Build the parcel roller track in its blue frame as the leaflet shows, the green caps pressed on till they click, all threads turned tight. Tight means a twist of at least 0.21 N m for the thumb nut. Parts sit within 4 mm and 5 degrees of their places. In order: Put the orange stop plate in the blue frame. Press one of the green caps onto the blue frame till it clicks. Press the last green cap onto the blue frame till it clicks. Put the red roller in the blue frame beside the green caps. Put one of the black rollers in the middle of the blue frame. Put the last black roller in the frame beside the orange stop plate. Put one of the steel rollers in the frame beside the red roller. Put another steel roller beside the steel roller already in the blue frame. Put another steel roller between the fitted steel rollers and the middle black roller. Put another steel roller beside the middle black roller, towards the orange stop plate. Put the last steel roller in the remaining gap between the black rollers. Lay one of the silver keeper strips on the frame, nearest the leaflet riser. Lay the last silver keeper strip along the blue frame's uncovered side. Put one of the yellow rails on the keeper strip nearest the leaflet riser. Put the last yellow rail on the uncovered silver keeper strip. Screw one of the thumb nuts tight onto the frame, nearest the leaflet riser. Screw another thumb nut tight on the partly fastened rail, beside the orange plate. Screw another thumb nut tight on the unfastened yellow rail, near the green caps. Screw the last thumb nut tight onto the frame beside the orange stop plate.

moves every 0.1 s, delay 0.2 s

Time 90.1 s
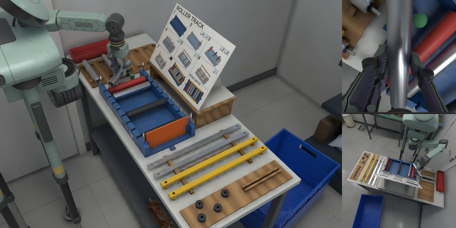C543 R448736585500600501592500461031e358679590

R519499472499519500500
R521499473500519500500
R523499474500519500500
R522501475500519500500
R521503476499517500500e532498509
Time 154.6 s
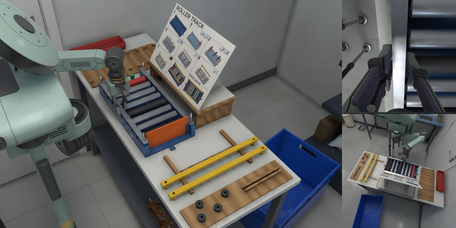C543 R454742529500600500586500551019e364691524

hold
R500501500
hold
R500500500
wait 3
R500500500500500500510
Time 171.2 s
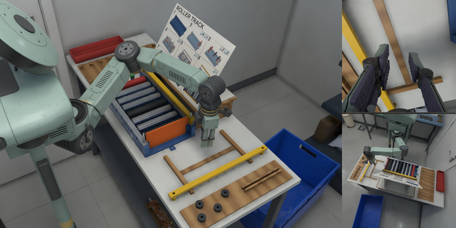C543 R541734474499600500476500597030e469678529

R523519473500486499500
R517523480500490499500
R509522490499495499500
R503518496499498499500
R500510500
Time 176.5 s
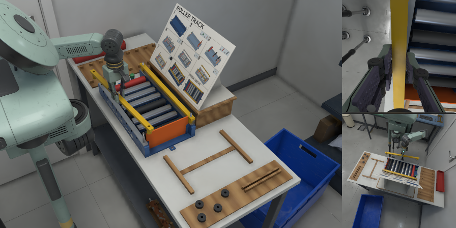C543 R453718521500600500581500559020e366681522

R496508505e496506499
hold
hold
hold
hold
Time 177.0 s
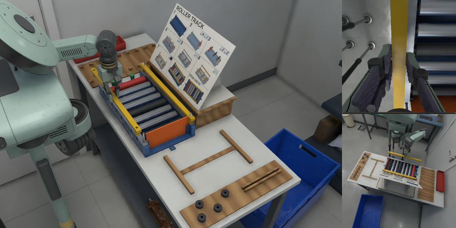C543 R448722526500600499586501551020e361683518

R506499503
R512500506
R513500507
R511500505
R507500503
R503500502501500499500
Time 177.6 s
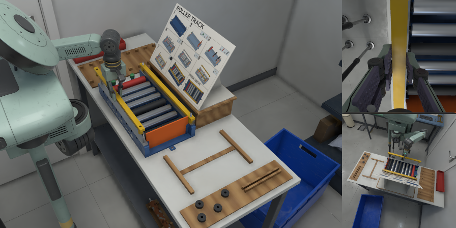C543 R451722528499600499586501551020e364682521

R501502502
R500504501
R500505500
R500506499
hold
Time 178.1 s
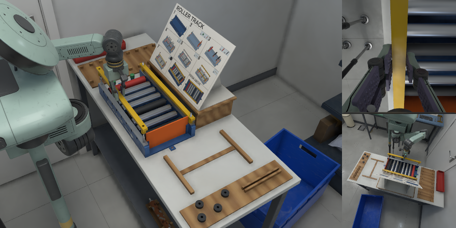C543 R453723529500600500586500551020e365682522

hold
hold
R500507500
R500513500
R501511499
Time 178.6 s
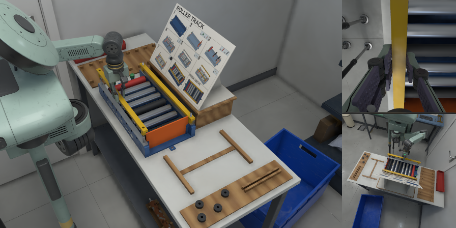C543 R453725529500600500586500551020e365683522

R501505498
R499502498
R497502499
R497502501
R499501503
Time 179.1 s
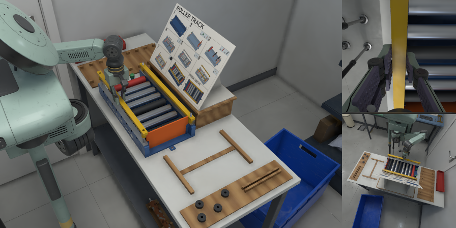C543 R454728529501600500586499551020e365685523

R501500503
R503500502
R503499500
R503499498
R501499499
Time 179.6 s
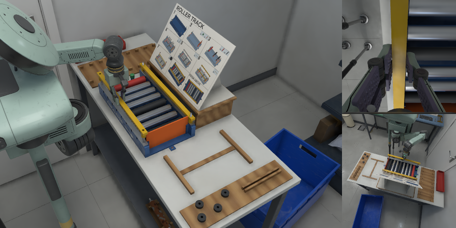C543 R453729529500600500586500551020e365686523

R499499500
hold
hold
R500500500
hold
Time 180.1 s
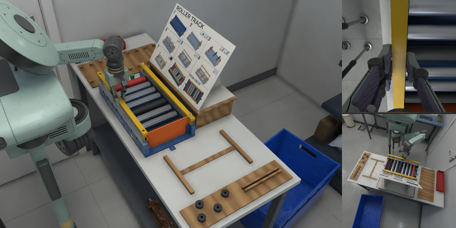C543 R453729529500600500586500551020e365686523

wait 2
R500505500
R500511500
R500514499
R500513499
R500509500
R500506500
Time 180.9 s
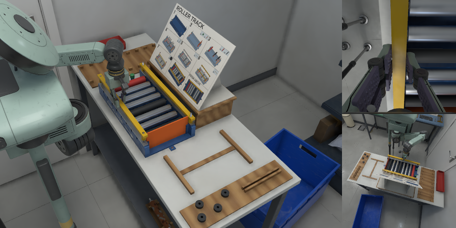C543 R453733529500600500586500551020e364687523

R500503500
hold
hold
R500500500499500500510
R500500500499500500507
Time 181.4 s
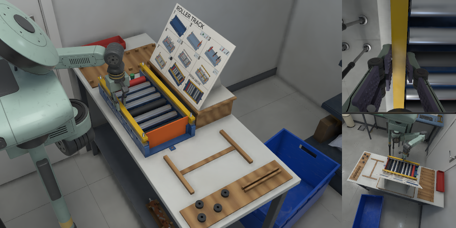C543 R453736529500600500586500551020e364689523

hold
hold
hold
hold
R501486499
R505474495500498500509e506481499
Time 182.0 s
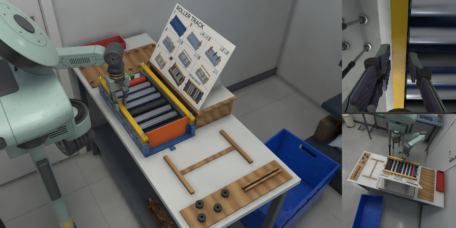C543 R453736529500600500586500551027e364689524

R516472485500492500500
R527481475500486500500
R533491469500482500500
R535498466500481500500e538482517
R537503464500480500500e545494525
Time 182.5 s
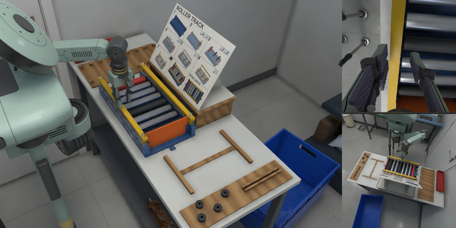C543 R460727523500600500580500560035e370679525

R537504465499481500500e549499525
R537504466499481500500e553502524
R537504465500480499500e557507523
R537504465500480499500e560508520
R537504465500480499500e561504513
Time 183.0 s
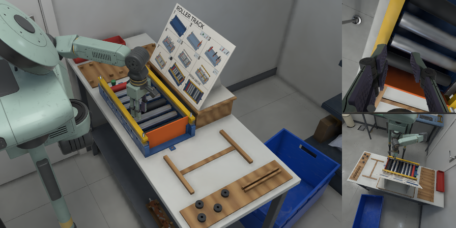C543 R476727508499600500558500582036e394674536

R537504466499481499500e561505508
R537505465500480499500e560500502
R537504465500480499500e559502498
R537504464500480499500e558500493
R536504466499481499500e556506491
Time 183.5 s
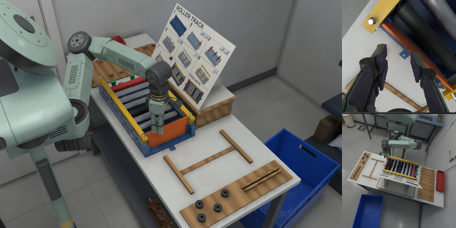C543 R497729488499600500523500597036e425675542

R537504465499481499500e555504487
R537504466500481499500e555509484
R537504465500480500500e552504479
R537504465500480500500e546499476
R537503466500481499500e541495473
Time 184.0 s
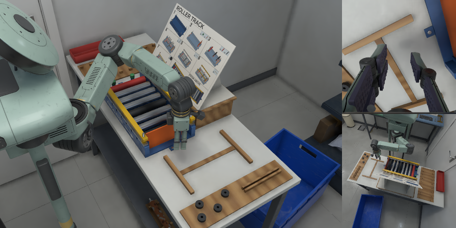C543 R516731470500600500488500599036e455677536

R537503466500481499500e542507474
R538504465500480499500e542509471
R537505465500480499500e538505468
R536505466500481499500
R535508467500481499500
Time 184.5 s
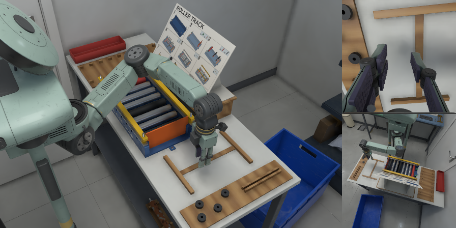C543 R536733451499600500454499589036e480679521

R534513469500482499500
R528520475500486499500
R519525484499490499500
R510524492
R504520498500498499500
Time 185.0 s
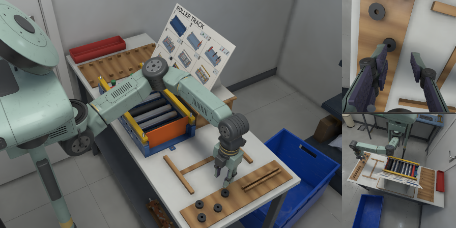C543 R553739435499600501429499570036e495680504

R501511500
hold
hold
R500507501499500499500
R501515500
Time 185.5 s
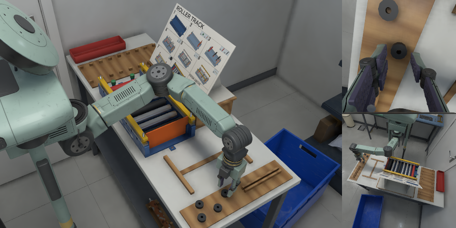C543 R556747433500600500425499567036e498684502

R501518501
R500514500
R499509500
R500506500
R500503500
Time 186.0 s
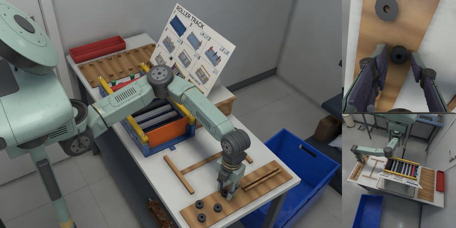C543 R556753433500600500425501567036e498687503

hold
R500500500500500500481
hold
hold
hold
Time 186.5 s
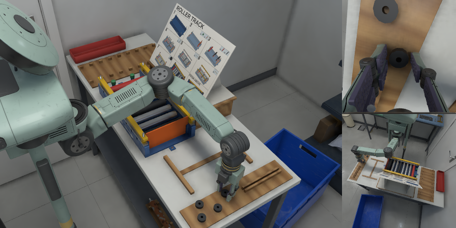C543 R556755433500600499425501567035e498687503

hold
hold
hold
hold
R498486502500499500500
R496472506500497500500
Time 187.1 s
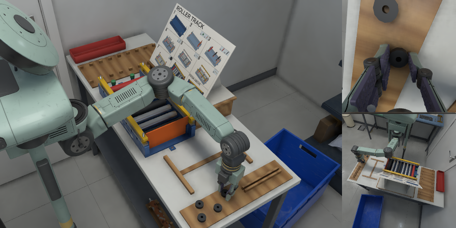C543 R556755433500600499425501567028e498687503

R487467518500492500500
R478472530500487501500
R472479539500483501500e469488534
R469484544500480501500e467501539
R468488546500480501500e464505539
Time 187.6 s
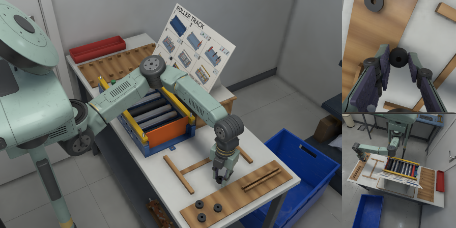C543 R549742442501600500417501556028e492680509

R468489547500480501500e459499536
R469489545500480501500e457492530
R469489546500480501500e454491527
R469489546500480501500e452492524
R469490546500480501500e451494521
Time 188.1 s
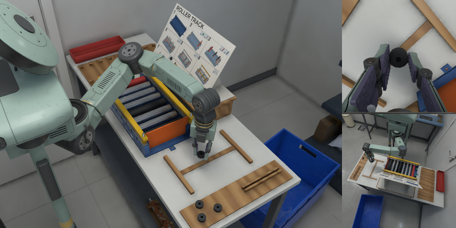C543 R533736465501600499403501523028e471679528

R469490547500479501500e448494519
R470490547500480501500e449496515
R471491547500480501500e450498512
R471492547500480501500
R471492548501480501500
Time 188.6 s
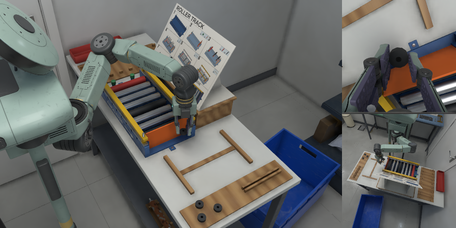C543 R517730489501600499401501488028e444676539

R472492548501480501500
R473492548500480501500
R473493548500480501500e458502499
R473494549500480500500
R475495548501480500500
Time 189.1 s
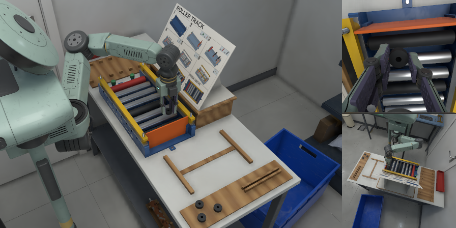C543 R503726514500600499412500453028e419675541

R475496549501480501500
R475496549500480501500
R477497549500481500500
R478498550501480500500e481502495
R478499551501480500500e485504497
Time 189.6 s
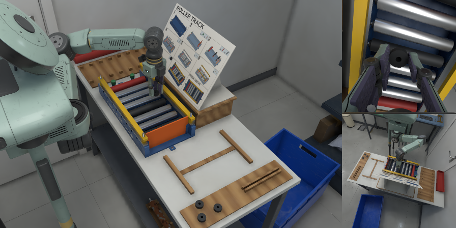C543 R489724539500600499434499425028e401675539

R478499551501480500500
R478499551501480501500
R479500552501480501500
R480500551500480500500
R480500551501481500500
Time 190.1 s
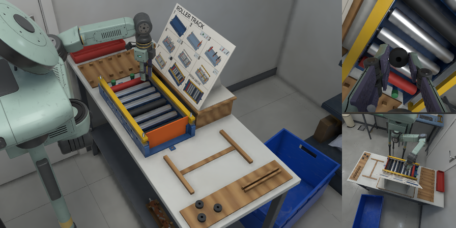C543 R478723565500600499465499406028e393676537

R480500550501481500500
R482501548501482500500
R485502542501484500500
R487503536501486500500
R490504527501489500500
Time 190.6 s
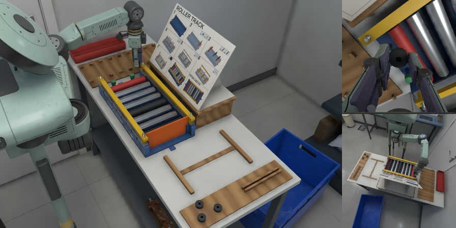C543 R467723591500600499498499400028e395677538

R494505518501493500500
R497504509
R500502503
hold
hold
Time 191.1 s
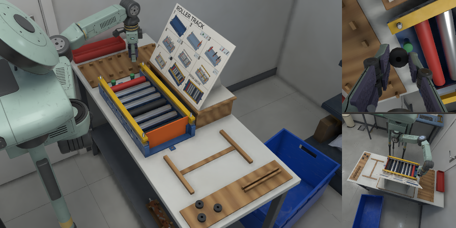C543 R463725601500600499512499401028e399679540

hold
hold
R501500499
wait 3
R510500501500495500500
R520501502500491500500e518503506
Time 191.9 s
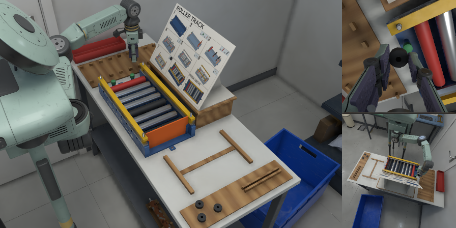C543 R463725601500600500512500401028e399679540

R524501502500490501500
R519501502501492501500
R513500501501494500500
R507501501
R503502501
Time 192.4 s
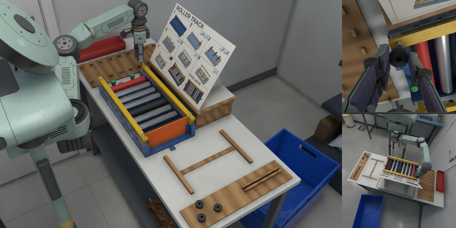C543 R472726602499600500524500403028e406679542

R501504500
R500505500
R500506500
R500504500
hold
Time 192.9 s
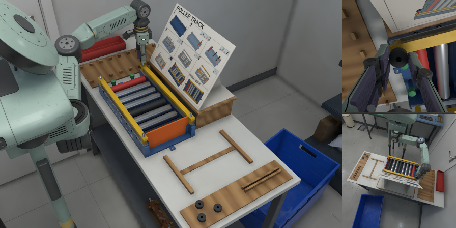C543 R473727602500600500526500404028e407680542

hold
R500502500
R500505500
R500507500
R500505500
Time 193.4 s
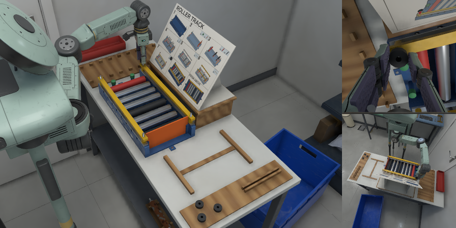C543 R473729602500600500526500404028e407681542

R500503500
hold
hold
R499502500500522500505
R499502501500545500500
R499502501499556500500
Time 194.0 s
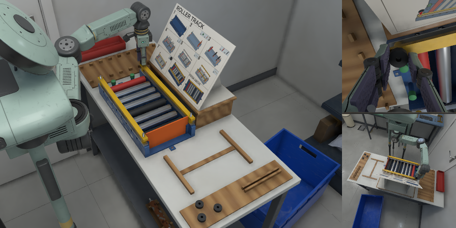C543 R474730602500600500524500403028e407681542

R500502501500557501500
R500501501500557501500
R500501501500557500500
R500501501500558500500
R500501501500557500500
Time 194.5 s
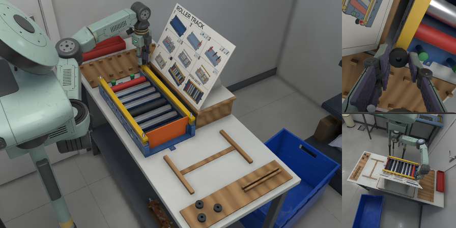C543 R474730602499600500433500426028e407684543

R500501501500558500500
R500501501500556500500
R501501501500557500500
R501501501500558500500
R501501500500557500500
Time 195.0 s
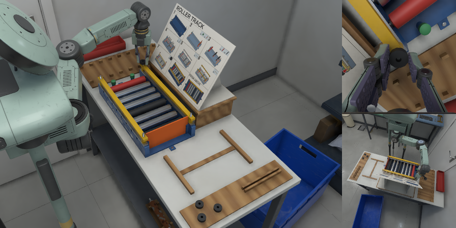C543 R474730602500600500402500519028e407686544

R501501500500557500500
R501501500499557500500
R501501500499557500500
R501501500500557500500
R500501499500557500500
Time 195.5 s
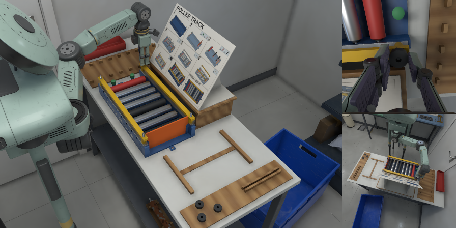C543 R474730602499600500464500593028e408688545

R500501499500556500500e498497499
R500501499499556500500
R500501499499556500500
R500501499499557500500
R500501499500557500500
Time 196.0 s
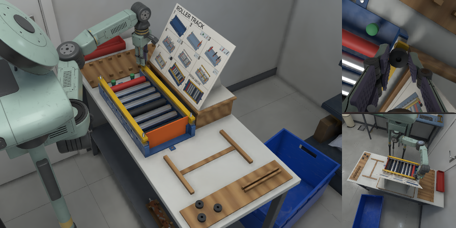C543 R474730602500600500561500579028e407689545

R499501499500557500500
R499501499499557500500
R499500499499557501500
R499500499500558501500
R499500500500553500500
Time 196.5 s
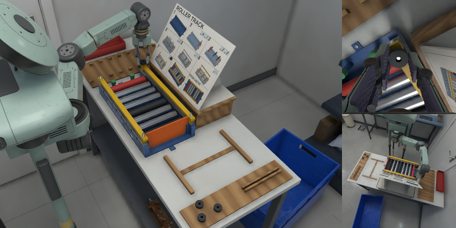C543 R474730602500600500600500491028e407690545

R499500500500534500500
hold
hold
hold
R499500500500477501510
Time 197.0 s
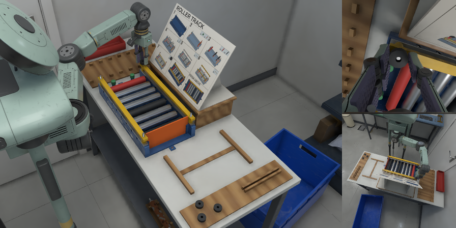C543 R474730602500600500576500435028e407691545

R500499501500454500506
R500498501500443500500e501484497
R500498501500442500500
R500497500500443500500
R500498500500442500500
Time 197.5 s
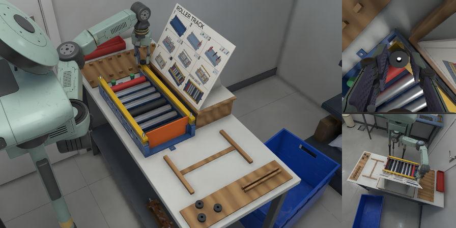C543 R474730602499600500600501490034e407689545

R500498500500442500500
R500498500500442500500
R500499500501442500500
R500500500501443500500
R500500500500443500500
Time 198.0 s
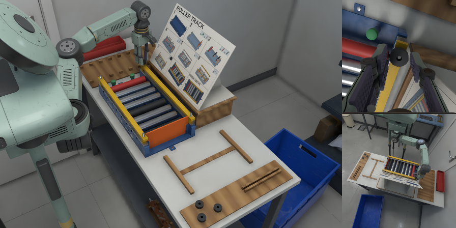C543 R474729602499600500559501581034e407684544

R500500500500442500500
R500500500500441500500
R500500499500443500500
R500500500501443500500
R500500500501442500500
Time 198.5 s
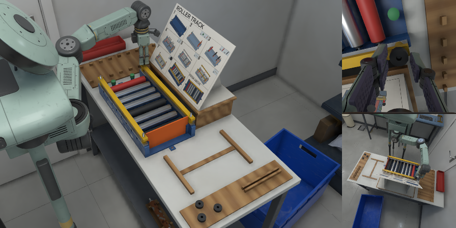C543 R474729602499600500461500592034e408681543

R500500500500442500500
R500500500500443499500
R500500500500443500500
R500499500500441500500
R501500500500441500500
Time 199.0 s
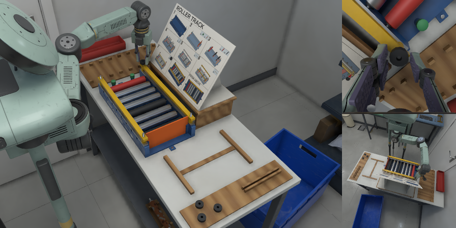C543 R474729602500600500401500514034e408678541

R500500500500442500500e501495498
R499500500501442500500e499498499
R500500500501442500500e499501500
R500501500500443500500e499505502
R500502500500442500500
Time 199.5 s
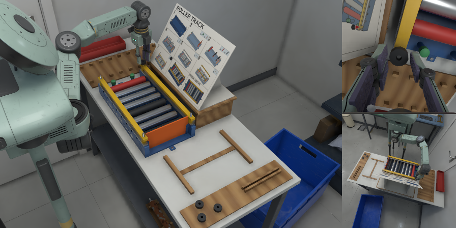C543 R474729602500600500438500422034e408675540

R500503500500442500500
R500502500500450500489
R500501500500489500500
R500500500500531500500
R500500500500554500500
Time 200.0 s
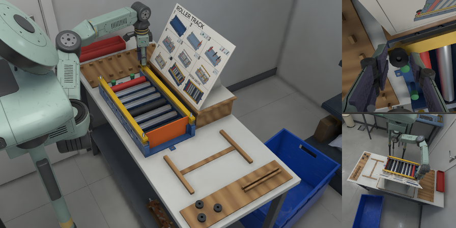C543 R474730602500600500526500404032e409674540

R499500501500558500500
R500500501500558500500
R500500501500557500500
R500500501500559500500
R500500501500559500500
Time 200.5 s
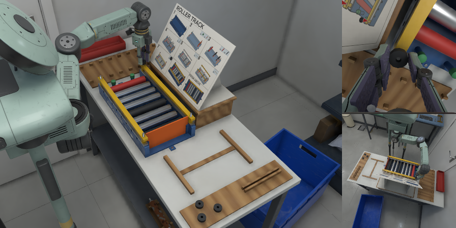C543 R474730602500600500438500421028e408677541

R500500501500557500500
R500500501500558500500
R500500501500558500500
R501500501500557500500
R501500500500557500500
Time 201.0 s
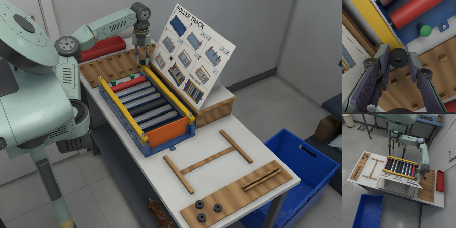C543 R474730602500600500401500514028e407681542

R501500500500558500500
R501500500499558500500
R501500500499558500500
R500500500500558500500
R500500500500559500500
